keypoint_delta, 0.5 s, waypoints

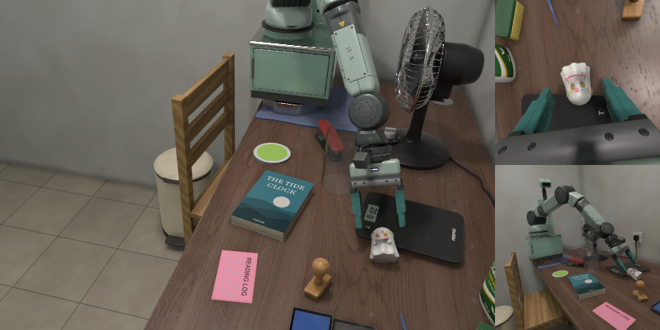R 278 593 667, 12 84 -53, -93 28 24, 73. Camera 669, 1 57 82, 100 -1 0

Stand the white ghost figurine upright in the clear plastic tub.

R502537481502498503513498495
